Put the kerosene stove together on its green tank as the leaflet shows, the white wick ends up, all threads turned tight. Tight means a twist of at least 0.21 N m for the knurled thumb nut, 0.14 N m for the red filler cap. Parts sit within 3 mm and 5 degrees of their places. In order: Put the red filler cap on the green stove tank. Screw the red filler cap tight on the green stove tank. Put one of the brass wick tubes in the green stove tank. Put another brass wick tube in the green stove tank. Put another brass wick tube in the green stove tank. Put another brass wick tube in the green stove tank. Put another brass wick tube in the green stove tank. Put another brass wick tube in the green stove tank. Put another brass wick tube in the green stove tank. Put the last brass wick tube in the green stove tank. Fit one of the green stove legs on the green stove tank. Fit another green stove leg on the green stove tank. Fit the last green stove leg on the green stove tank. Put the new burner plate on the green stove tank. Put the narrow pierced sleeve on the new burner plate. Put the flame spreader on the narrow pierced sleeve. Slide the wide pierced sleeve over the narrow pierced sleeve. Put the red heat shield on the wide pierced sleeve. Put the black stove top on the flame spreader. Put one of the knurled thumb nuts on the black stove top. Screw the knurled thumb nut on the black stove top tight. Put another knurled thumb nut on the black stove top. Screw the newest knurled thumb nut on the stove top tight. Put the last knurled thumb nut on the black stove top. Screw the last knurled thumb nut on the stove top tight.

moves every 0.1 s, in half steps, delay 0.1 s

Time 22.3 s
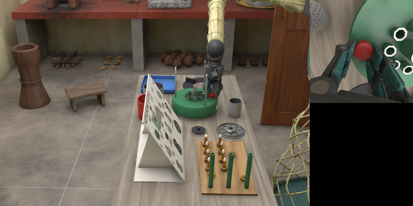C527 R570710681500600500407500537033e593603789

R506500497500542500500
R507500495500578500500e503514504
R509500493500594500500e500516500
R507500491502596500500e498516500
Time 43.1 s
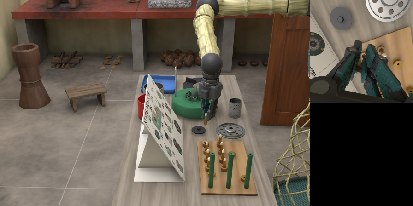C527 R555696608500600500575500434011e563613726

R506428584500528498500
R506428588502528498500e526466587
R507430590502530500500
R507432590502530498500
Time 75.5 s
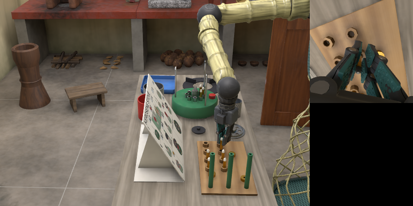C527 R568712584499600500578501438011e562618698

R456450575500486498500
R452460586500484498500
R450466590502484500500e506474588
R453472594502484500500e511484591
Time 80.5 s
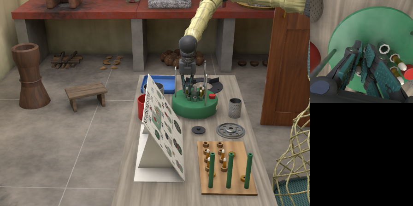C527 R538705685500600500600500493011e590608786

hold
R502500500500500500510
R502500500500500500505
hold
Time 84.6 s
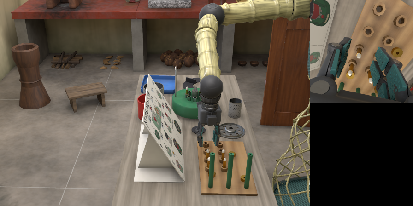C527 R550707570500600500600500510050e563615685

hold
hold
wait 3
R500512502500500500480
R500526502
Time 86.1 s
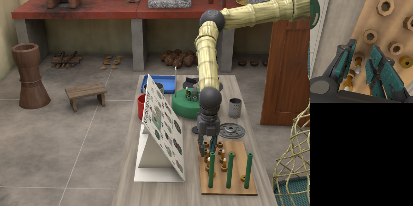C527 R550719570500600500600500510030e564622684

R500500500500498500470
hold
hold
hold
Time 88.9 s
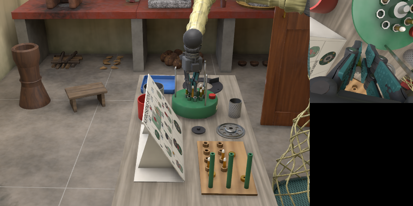C527 R540687654499600499596501528011e576599763

R513478605502494500500e557494589
R517484605502494500500e563500590
R519498604502494500500e564506584
R518514598502494498500
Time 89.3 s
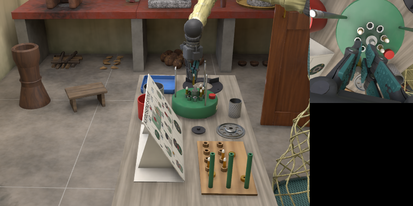C527 R543683678499600500594501533011e589598783

R517540580
R514558559500496500500
R508556531
R503542510
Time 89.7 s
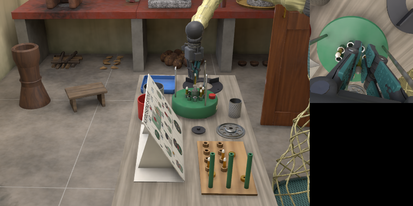C527 R546692694500600499593500536011e600601796

R502528500502500500500
R500514498
R500506500
hold
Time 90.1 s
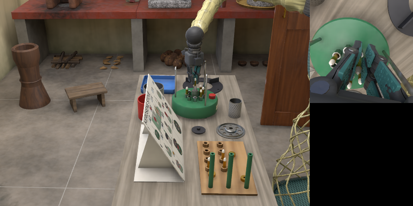C527 R546698694500600500593500536011e600604796

hold
R500498498
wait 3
R500498498
hold
R502498498
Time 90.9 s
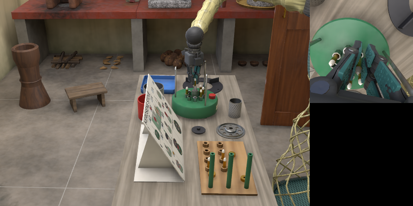C527 R546698694500600500593500536011e599604796

hold
hold
R500502498
R500506500
R500508500
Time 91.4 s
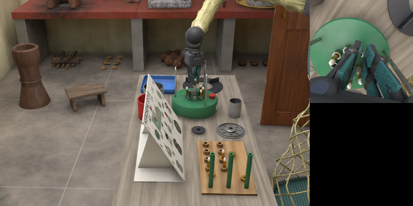C527 R546698694500600500593500536011e599604796

R500508500
R502510500
R502510500
R500510500
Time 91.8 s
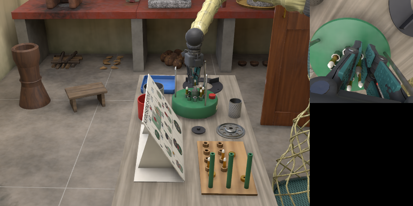C527 R546700694500600500593500536011e599604796

R500510498
R500510498
R500508500e503512504
R500508500e503510504
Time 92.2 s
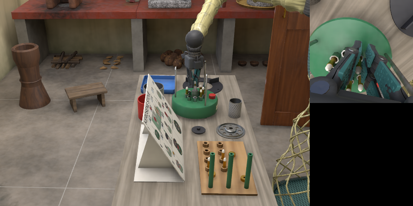C527 R546703694500600500593500536011e599606795

R500510500
R500510498500500502500
R500510498
R500506498
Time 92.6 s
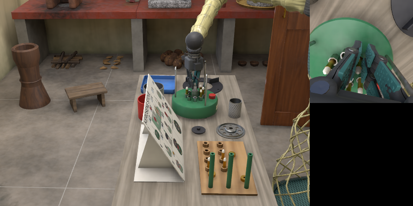C527 R546704694500600500593500536011e599607795

hold
hold
R500500500500500500510
R500500500500500500505
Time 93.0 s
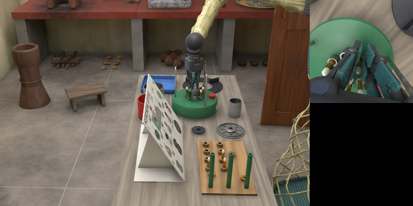C527 R546705694500600500593500536011e599607795

hold
R502500498
R502490498
R502474498
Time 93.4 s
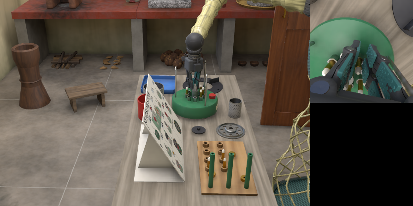C527 R546705694500600500593500536016e598607795

R499456496
R497444494
R490442473
R481456440e464486463
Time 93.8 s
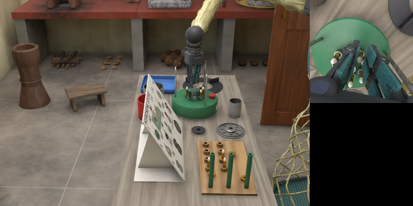C527 R546695693499600500593501536016e599603796

R472472415e445492439
R470488399e434494420
R473496393e433494411
R479502392e439504414
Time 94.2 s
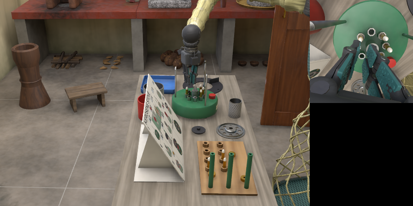C527 R540690674500600500593500536016e588601783

R483506393
R489512393
R495516392498500502534
R499514391
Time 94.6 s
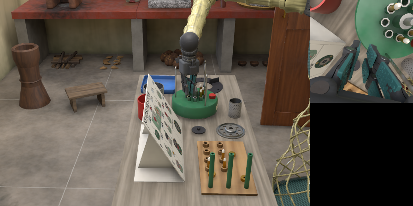C527 R537692651500600500593500536016e576601763

R503514393e462514406
R509518394e466522406
R515520395
R521518394
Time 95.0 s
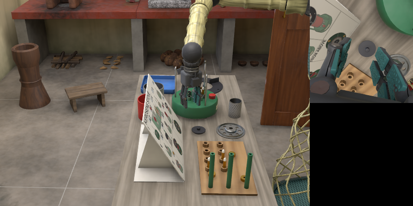C527 R538696627500600500593500536050e567604742

R528520397
R532520397
R534518400e487518411
R541518401
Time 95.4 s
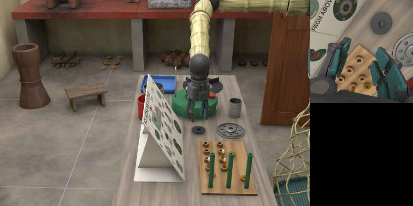C527 R544700604500600500593500536050e563607721

R545516403
R549514404e499518409
R552518410e503524419
R549518420
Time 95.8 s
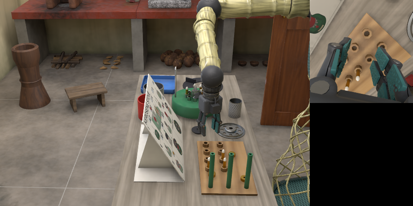C527 R554704583500600500593500536050e562611701

R540512440
R530506457
R522506473
R512504484
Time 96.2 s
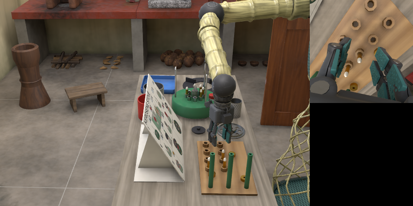C527 R563706571499600500593501536050e563614687

R505502491
hold
hold
hold
hold
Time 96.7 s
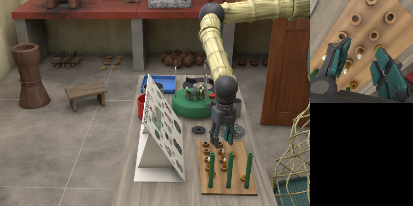C527 R564707569499600500593501536050e563614685

hold
R500500502
hold
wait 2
R502512500500500500480
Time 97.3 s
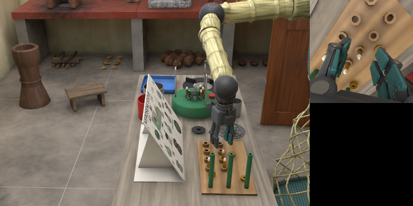C527 R564707569499600500593501536050e563614685

R502524500
R500538500
R500544500
R502540502
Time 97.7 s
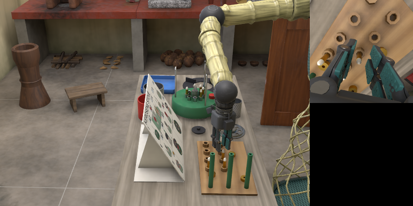C527 R564713569500600500593501536030e563617684

R502530500
R500518500
R500508500
R500502500
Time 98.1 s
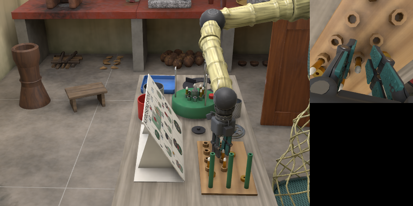C527 R564719570499600500593501536030e564621683

hold
R500500500500500500470
hold
hold
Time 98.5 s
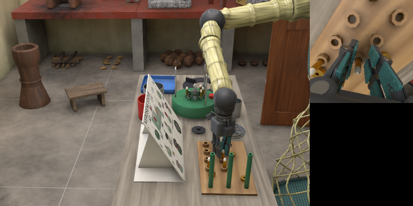C527 R564719570500600499593501536011e564621683

hold
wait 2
R500484500
R500468502
R494458513e495480521
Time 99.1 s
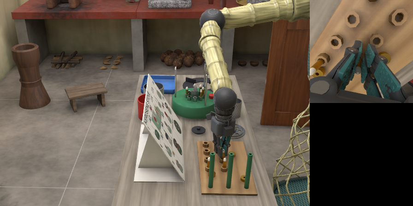C527 R564718570499600499593501536011e564620684

R486458530e493480537
R472460559e492476558
R463458580
R461462592
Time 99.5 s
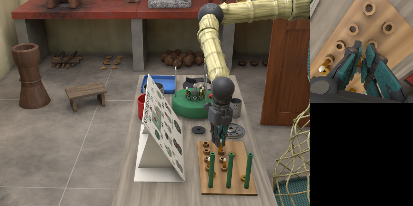C527 R560709577499600499593501536011e562615692

R463466596
R463468596
R465470598e507480592
R468470600e511482595
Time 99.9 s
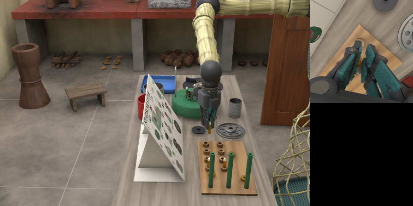C527 R552701597499600499593501536011e562608712

R472470601e515480595
R474472601e519478594
R474472603e523480594
R478476602e527484591
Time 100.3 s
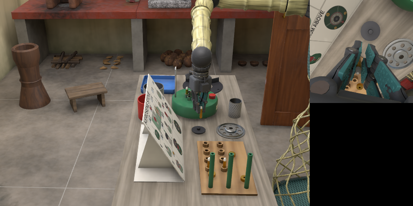C527 R545695620499600499593501536011e565604734

R480474604e531484589
R484474603e535486588
R489472605e541484591
R491472604e545484589
